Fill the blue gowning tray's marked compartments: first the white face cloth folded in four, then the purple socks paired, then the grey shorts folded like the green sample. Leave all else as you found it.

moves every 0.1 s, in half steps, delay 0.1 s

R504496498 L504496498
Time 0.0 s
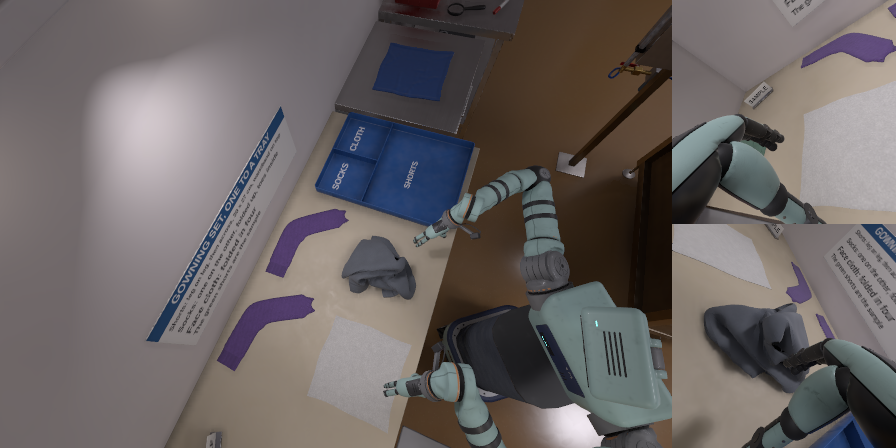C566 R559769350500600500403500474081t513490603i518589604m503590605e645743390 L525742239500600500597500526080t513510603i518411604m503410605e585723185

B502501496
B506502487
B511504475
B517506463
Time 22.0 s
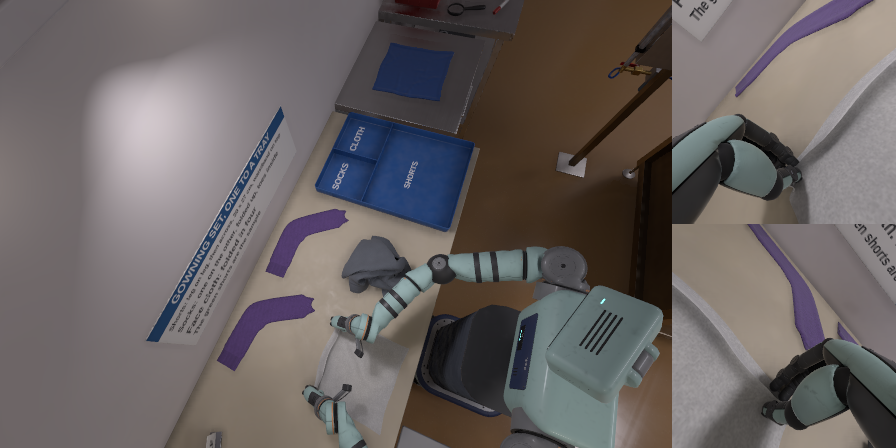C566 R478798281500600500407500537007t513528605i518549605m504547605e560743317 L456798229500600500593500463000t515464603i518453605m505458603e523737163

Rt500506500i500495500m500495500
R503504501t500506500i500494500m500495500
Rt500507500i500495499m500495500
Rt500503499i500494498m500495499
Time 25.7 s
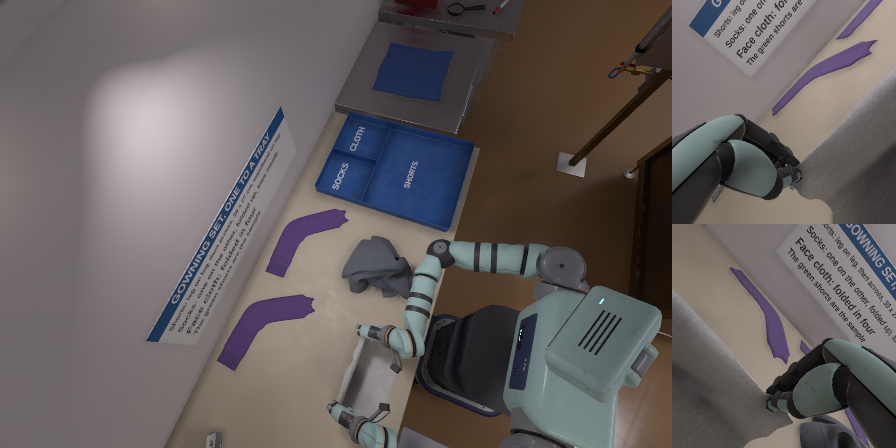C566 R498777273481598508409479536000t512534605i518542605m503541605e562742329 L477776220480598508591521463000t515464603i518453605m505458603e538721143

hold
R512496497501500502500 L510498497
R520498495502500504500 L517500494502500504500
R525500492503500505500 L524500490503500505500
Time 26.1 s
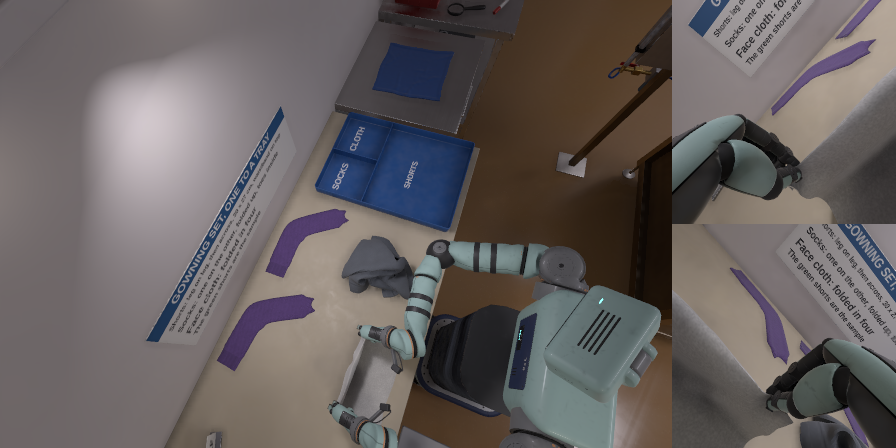C566 R500777273479598508410478536000t512534605i518542605m503541605e562743329 L478776220479598508590522463000t515464603i518453605m505458603e539720142

R529500490503500507500e501506497 L529502490503500505500
R532504489503500507500e503508496 L531504490503500507500
R534508488503500507500 L532508489504500509500
R534508488503500510500 L532510489503500510500
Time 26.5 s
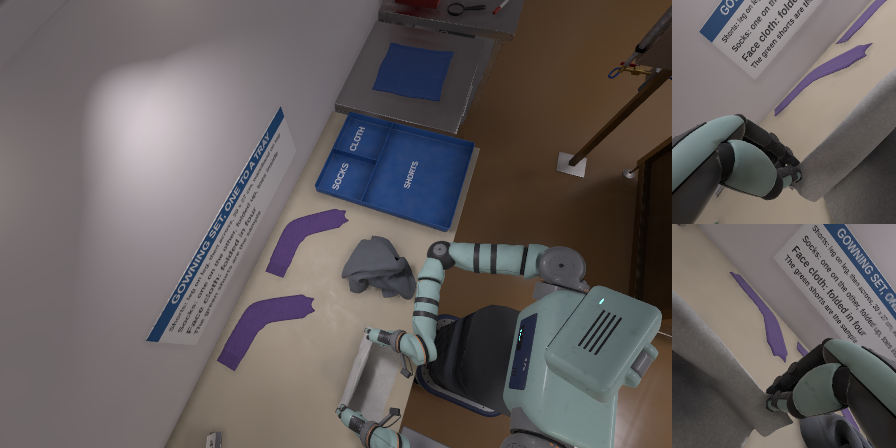C566 R506778270474596511411472536000t512534605i518542605m503541605e563746328 L485778217474596511589528464000t515464603i518453605m505458603e544719138

R533510491503500510500 L532512489502500508500
R530512492504500509500 L531512490503500507500
R527514491504500509500 L527514491504500509500
R529516490504500509500 L527518491504498509500
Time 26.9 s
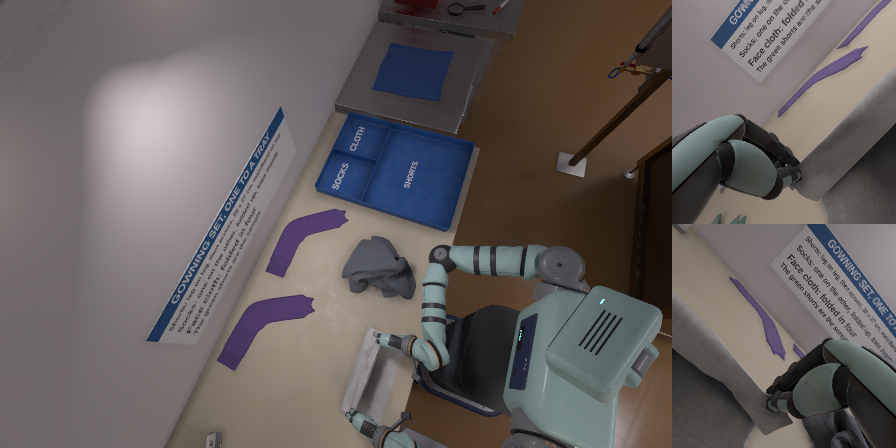C566 R512781268467593513413464535000t512534605i518542605m503541605e565751327 L491781215468594513587535465000t515464603i518453605m505458603e548719135

R527520491504500509500e506518490 L527520491503500510500
R525524492504500509500e506516490 L525522492503500510500
R523526493503500510500e509520491 L522526491504500509500
R522528494502500508500e509520491 L522528494504500509500e509524496
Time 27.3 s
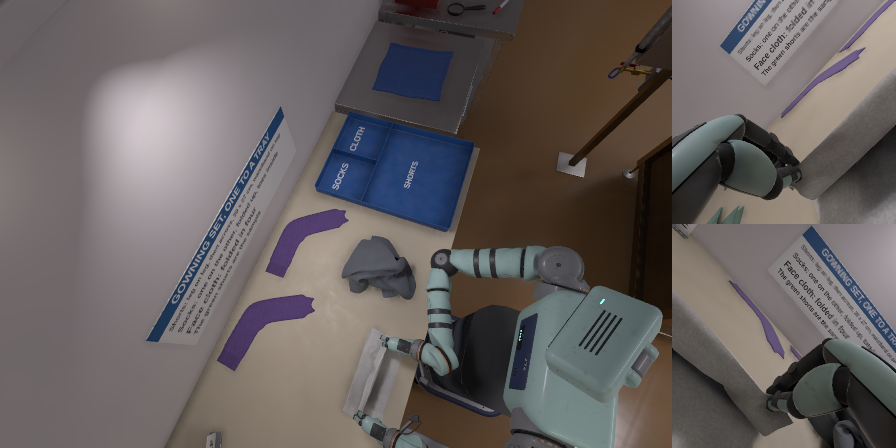C566 R517787266460590516416457534000t511534605i518542605m503541605e567756325 L495787213461591516584542466000t515463603i518453605m505458603e551724134

R520528495503500507500e509518491 L520528495502500508500
R516524497e512520492 L515524495
R514522497502500504500e513520494 L513522496501500502500
R511518499e511520495 L512518497501500502500
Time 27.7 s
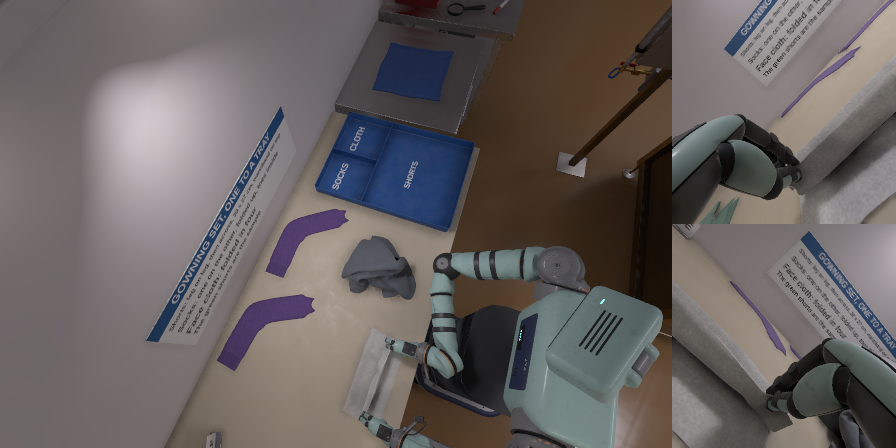C566 R520793264457588518418453533000t511534605i518542605m503541605e570761323 L499793211458589517583546467000t515463603i518453605m505458603e552729133

R508512498e509516496 L508512498501500502500
R504506500 L504506500
hold
R504498503
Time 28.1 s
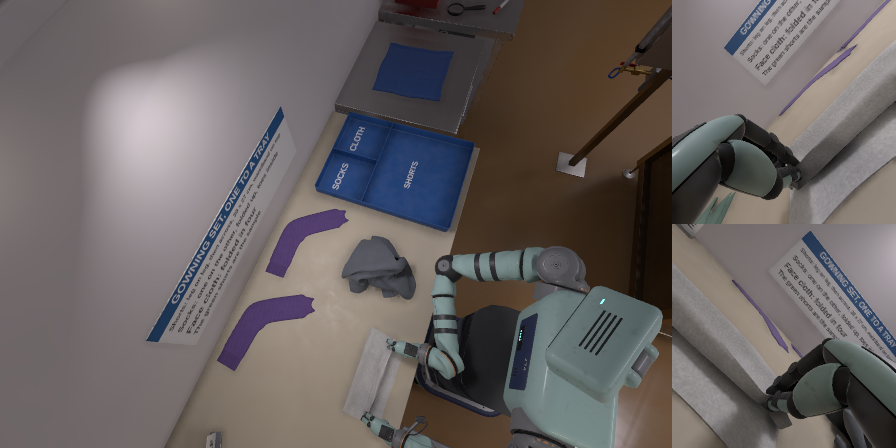C566 R521795264457588518418453533000t511534605i518542605m503541605e571763323 L499795211457589518582546467000t515463603i518453605m505458603e553731133

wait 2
R504496500
R506496499 L500494500
R506496499
R506496499 L501494502499500503500
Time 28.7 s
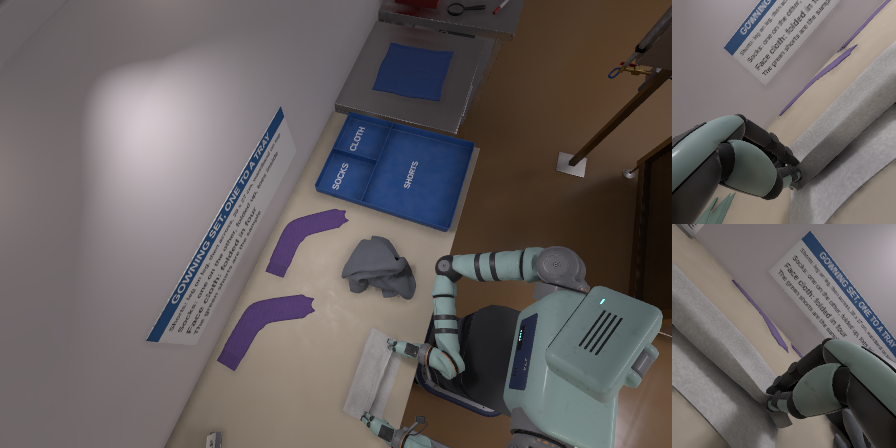C566 R521795264457588518418453533000t511534605i518542605m503541605e571764322 L499795211457589518582546467000t515463603i518453605m505458603e553730133

R509496500 L501494502
Re510512497 L500494500
hold
hold
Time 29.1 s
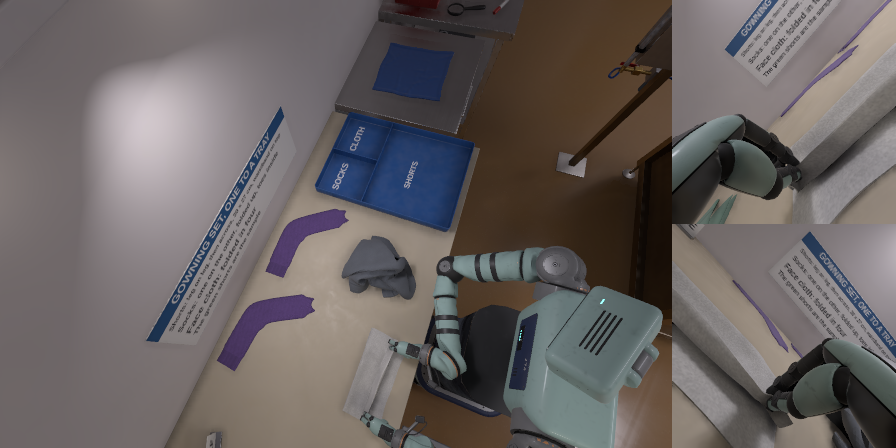C566 R522795264457588518418453533000t511534605i518542605m503541605e573766322 L499794211456588517582547467000t515463603i518453605m505458603e553730133

hold
R503496501t507539475i497475485m501488492 Lt503469480i497525486m499507496
R503494501498502501500t504526487i498485492m501493496 Lt501482491i498515493m499502499
Rt502503497i499503499m500505499 L503496501t498505500i499498499m499491502
R505496502t501489499i500514500m500514500 L503494501t498516502i500489500m499483503
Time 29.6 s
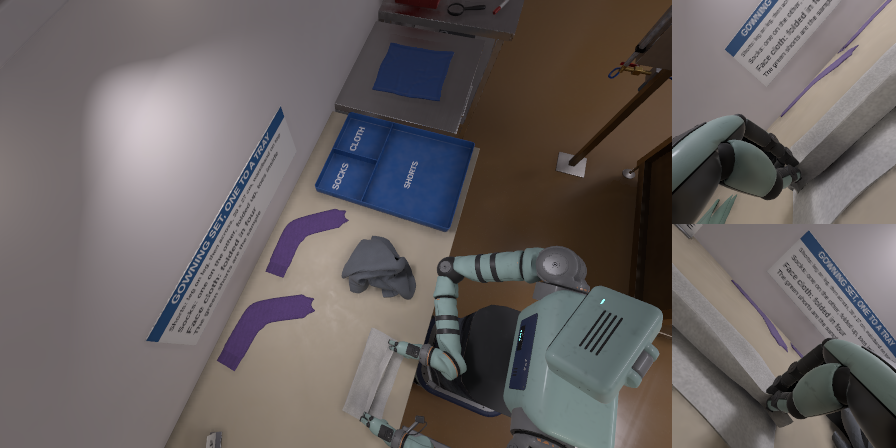C566 R522794263457588517418453534000t512534605i518543605m504543605e573766322 L499794211456588517582547467000t515464603i516452605m504457603e553730133

Rt501484499i500519499m500517499 Lt497519502i502487500m499482503
R503496501t501484500m500514500 L503496501502500499500i501490500
Rt500493500i500506500m500506500 Lt500505500i500497500m500497500
Rm500501501
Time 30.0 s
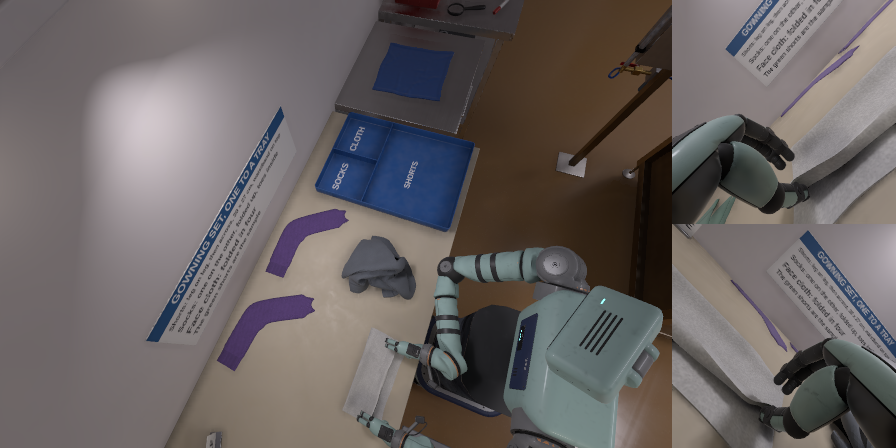C566 R522794264457588517418453534029t513519604i518561605m504559604e573766322 L499794211457588518582547467028t512481604i518441605m503440606e553730133

Rt500501501i500498501
Lm500501500
hold
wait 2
R503484501499498498500t500499500i500501500m500501500 L503484501497500499500t500501500i500499500m500499500
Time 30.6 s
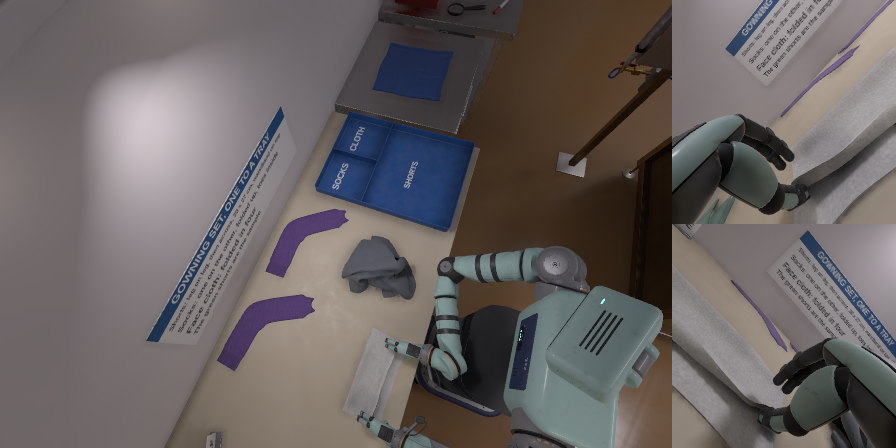C566 R522794263457588517418453534027t513520605i518559606m504559605e573766322 L499794211457588518582547467026t513480604i518441605m503441605e553730133

R503470501498498496500t500498500i500502500m500502500 L503470501496500495500t500503500i500497500m500497500
R503460501498498492500t500497500i500503500m500503500 L503460501496500491500
R501454502497494488500t500498500i500502500m500501500e489486505 L500452500495500489500
R498450505495490485500t500498500m500501500e483474515 L496444497495500485500
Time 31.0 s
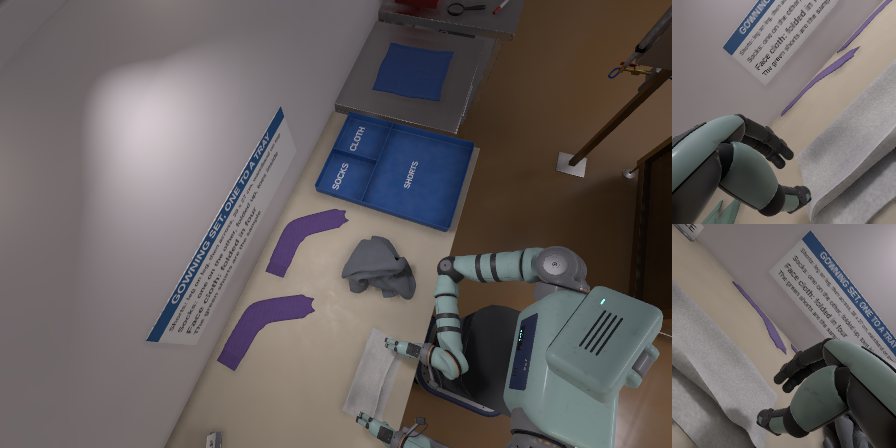C566 R522787263462591514415459532031t513518605i518561606m504561605e572765323 L499787211462591515585541466032t513483604i518438605m503438605e552720133

R496448511496488482500i500501500m500501500e484470521 L491440495494500483500
R494446516496486482500 L486438494492500484500
R494450519496484482500 L480440492492500484500t500501500i500499500m500499500
R492454520495486485500 L477446489494500483500
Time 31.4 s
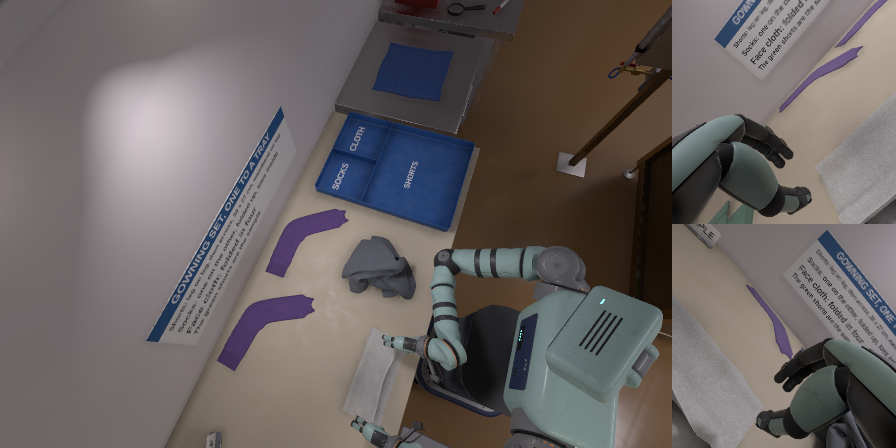C566 R521776266474596508407473523033t513517605i518562606m504562605e569758329 L495774209474596510589528464032t513483604i518438605m503438606e553705135

R490460520496488487500 L477452489495500485500
R490470520497490488500 L480460492495500489500
R494478514498494492500 L486470494497500493500
R497486508 L491482495
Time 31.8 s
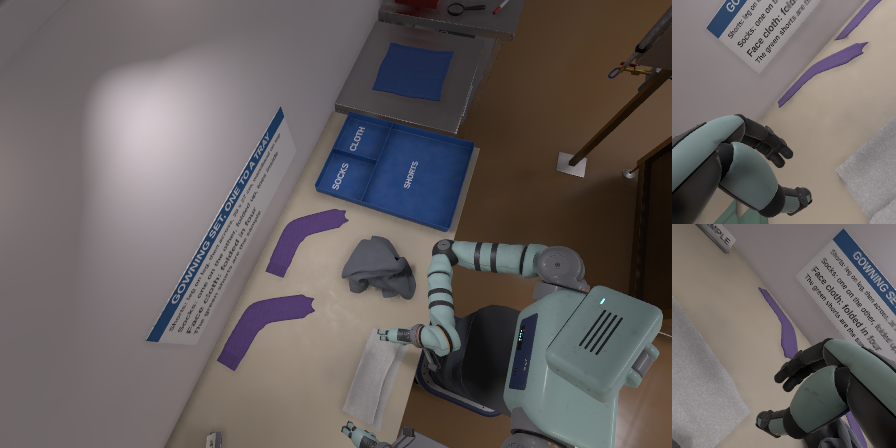C566 R519770270482598504403482517033t513517605i518562606m504562605e568753333 L491766207483598506591518463034t512484604i518437605m503437606e554699135

R502494504
R503498501500500500500
Re498494505
hold
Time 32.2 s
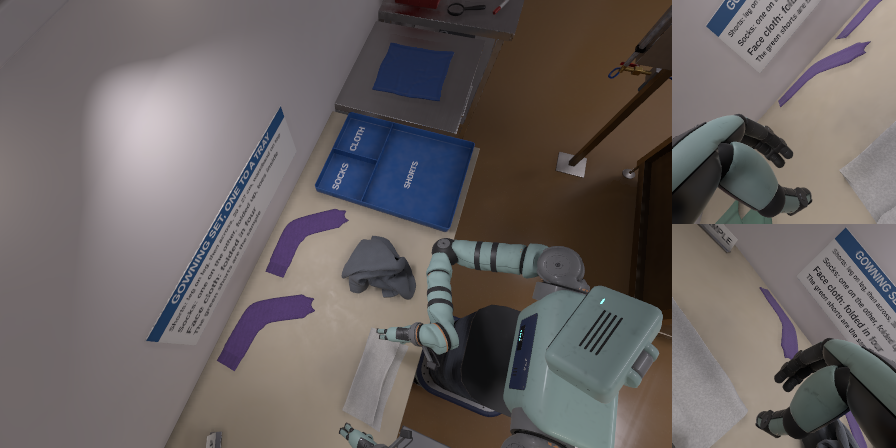C566 R519769270483598504403482517033t513517605i518562606m504562605e568753334 L490765206483598506591518463034t512484604i518437605m503437606e554699135

hold
R494502501499502498500 L497502508499500498500m500501500
R485508501498504496500t500501500i500499500m500499500 L492510515498500496500
R478514500497508495500 L488518521497500495500t501494499i500503499m500502499
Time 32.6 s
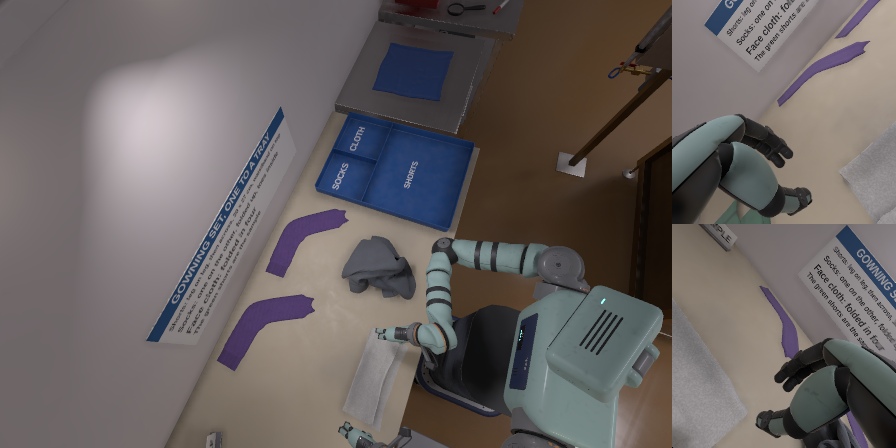C566 R517771270484599503403484518033t513517605i518562606m504562605e567752333 L489767208485599506591516463033t512484604i518437605m503438606e552703136

R472518498497510493500t500502500 L484524526498500492500t500498500i500502500m500502500
R470522499497510493500i500499500m500499500 L482528527498500492500t500494500i500504500m500503500
R471526501498510492500t500502500i500498500m500498500 L483532528497500493500t501486497i500509499m500506499
R473530500498512492500t500505499i500496499 L486536527497500493500t500500501i500501500m500501500
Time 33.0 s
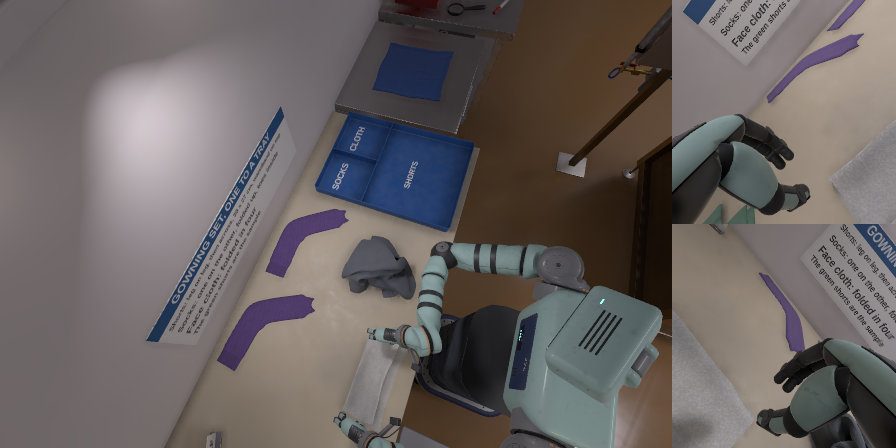C566 R510776270491600502404491526030t513519605i518561606m504561605e566752329 L485774214491600504592509463021t513476604i518443605m503442605e544715139

R476532501497512493500t500501500i500498500m500498500 L489536523497500493500i500499501
R483532502497510493500 L492538520497500493500i500497501
R486532503497508493500t500499500 L493540517497500493500t500503500
R488536503497506495500 L495542513497500495500
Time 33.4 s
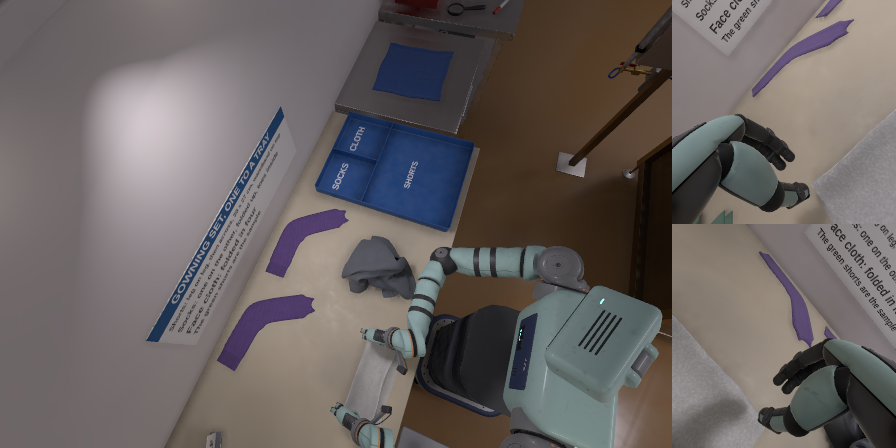C566 R505784270498600501406498534026t513520605i518559606m504559605e566754326 L482784218498600501593502463026t513480605i518442605m503441605e538725143

R492538502498506496500 L497544512498500496500
R496536502 L500540509
R501534502499502498500 L502536504499498498500
R503528501 L503528501
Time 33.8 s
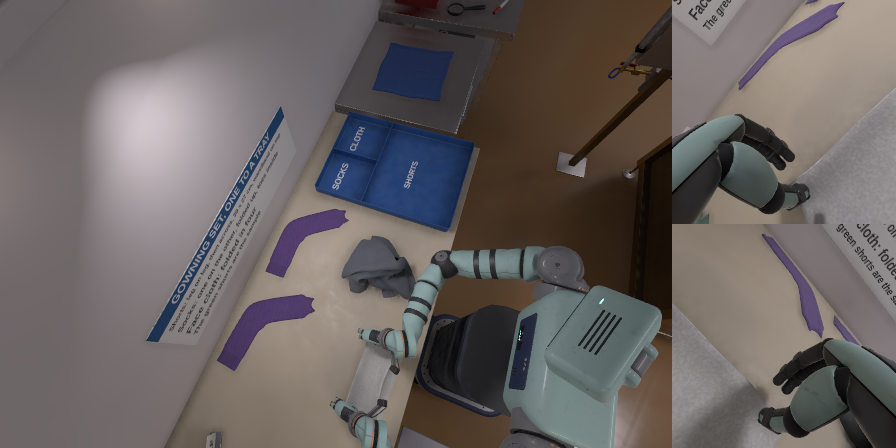C566 R503793270500600500407500537026t513520604i518559606m504559605e567756324 L482793219501600500593499463026t513480604i518442605m503441605e536732146

R504520500 L503520501
L503508501
R503500501 L503500501
hold
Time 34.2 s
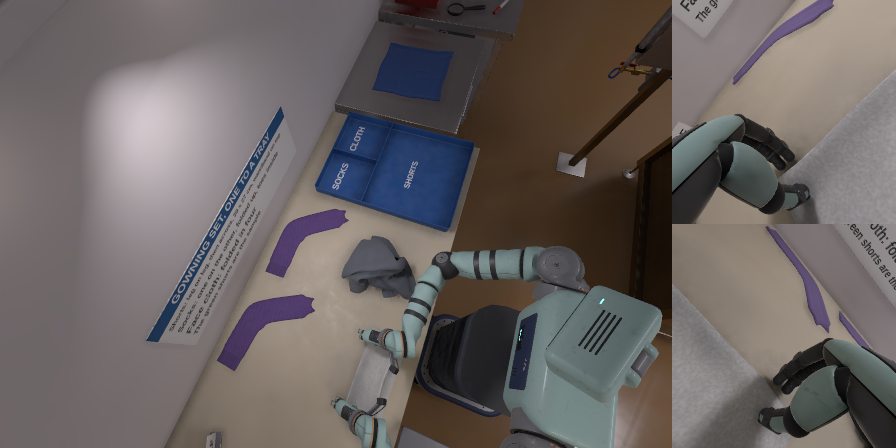C566 R503797270500600500407500537026t513520604i518559606m504559605e567757324 L482797219501600500593499463026t513480604i518442605m503441605e536734146

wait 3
R503498501 L503498501
R503500501 L503500501
L503500501
R503498501 L503500501
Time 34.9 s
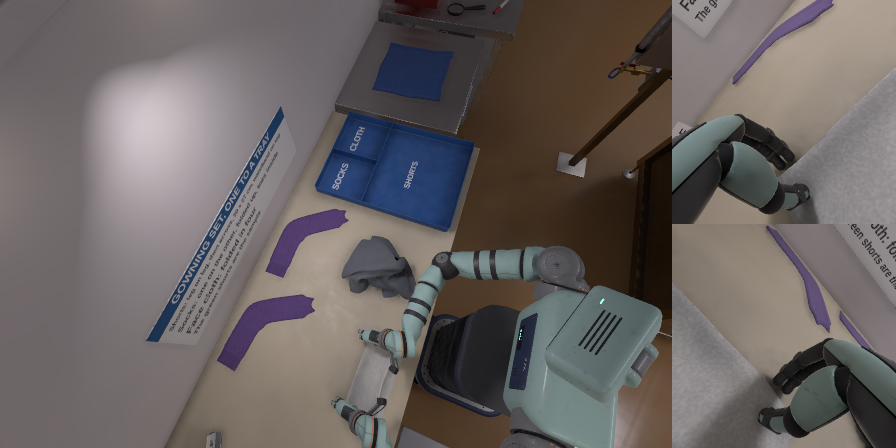C566 R503797270501600500407500537026t513520604i518559606m504559605e568758324 L482797219501600500593499463026t513480604i518442605m503441605e536735146

R503500501
L503498501
L503500501
R503498501 L503502501
